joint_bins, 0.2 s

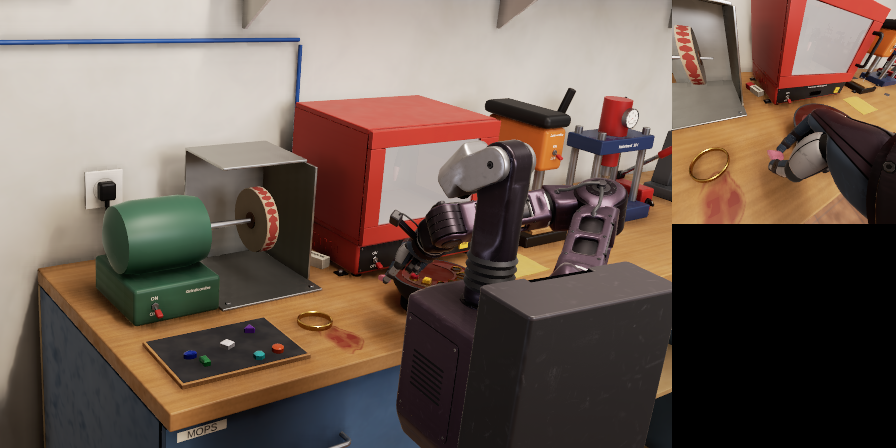R joints 124 55 -119 131 57 -72 134, 496 -160 120, 33 38 -86, 75 -66 0, 5, tips 13 26 105, 13 50 106, 6 37 55, -8 36 48, -18 34 44. Torso joints 584. Base. Camera -725 710 733, 81 -49 -33, -49 -87 8

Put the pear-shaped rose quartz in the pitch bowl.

137 136 116 128 127 115 140 0 129 129 128 128 128 128 128 128 128 128 128 128 128 128 128 129 128 128 128
